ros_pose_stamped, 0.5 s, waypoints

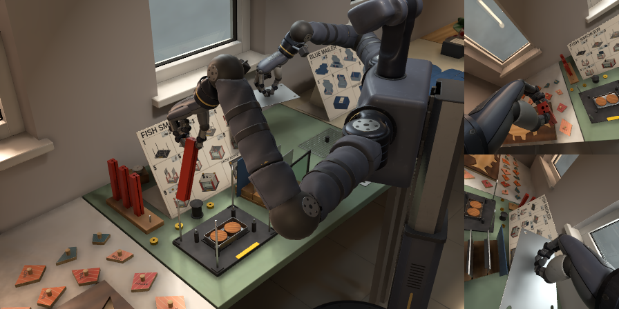R 442 -223 324, 2 -3 -100, 87 50 0, 7, tips 14 35 124, 23 57 125, 6 58 125, -10 43 56, -22 42 51. L 441 378 461, -1 0 -100, -98 18 1, 19, tips 15 -30 124, 24 -64 125, 6 -64 126, -10 -43 56, -22 -42 50. Base. Camera -15 1307 1062, 31 -79 -53, -94 -35 -1
right_pose: {position: {x: 0.4416, y: -0.2228, z: 0.3245}, orientation: {x: 0.501, y: 0.865, z: -0.008, w: 0.014}}
right_gripper: {position: 0.0071}
right_thumb: {thumb_x: 0.0140, thumb_y: 0.0353, thumb_z: 0.1243}
right_index: {index_x: 0.0233, index_y: 0.0574, index_z: 0.1254}
right_middle: {middle_x: 0.0059, middle_y: 0.0575, middle_z: 0.1251}
right_ring: {ring_x: -0.0102, ring_y: 0.0429, ring_z: 0.0561}
right_little: {little_x: -0.0222, little_y: 0.0422, little_z: 0.0512}
left_pose: {position: {x: 0.4411, y: 0.3778, z: 0.4615}, orientation: {x: 0.641, y: -0.767, z: -0.004, w: 0.001}}
left_gripper: {position: 0.0189}
left_thumb: {thumb_x: 0.0150, thumb_y: -0.0302, thumb_z: 0.1243}
left_index: {index_x: 0.0239, index_y: -0.0639, index_z: 0.1252}
left_middle: {middle_x: 0.0062, middle_y: -0.0642, middle_z: 0.1257}
left_ring: {ring_x: -0.0099, ring_y: -0.0430, ring_z: 0.0558}
left_little: {little_x: -0.0219, little_y: -0.0418, little_z: 0.0504}
base: {forward: 0.0000, left: 0.0000, turn_left: 0.000}

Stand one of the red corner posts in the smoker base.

right_pose: {position: {x: 0.4436, y: -0.1054, z: 0.3096}, orientation: {x: 0.434, y: 0.901, z: -0.005, w: 0.016}}
right_gripper: {position: 0.0000}
right_thumb: {thumb_x: 0.0153, thumb_y: 0.0506, thumb_z: 0.1192}
right_index: {index_x: 0.0214, index_y: 0.0478, index_z: 0.1217}
right_middle: {middle_x: 0.0054, middle_y: 0.0512, middle_z: 0.1222}
right_ring: {ring_x: -0.0105, ring_y: 0.0424, ring_z: 0.0558}
right_little: {little_x: -0.0219, little_y: 0.0422, little_z: 0.0512}
left_pose: {position: {x: 0.4409, y: 0.3778, z: 0.4621}, orientation: {x: 0.641, y: -0.768, z: -0.004, w: 0.001}}
left_gripper: {position: 0.0042}
left_thumb: {thumb_x: 0.0160, thumb_y: -0.0462, thumb_z: 0.1193}
left_index: {index_x: 0.0228, index_y: -0.0567, index_z: 0.1226}
left_middle: {middle_x: 0.0060, middle_y: -0.0546, middle_z: 0.1212}
left_ring: {ring_x: -0.0102, ring_y: -0.0424, ring_z: 0.0560}
left_little: {little_x: -0.0213, little_y: -0.0414, little_z: 0.0507}
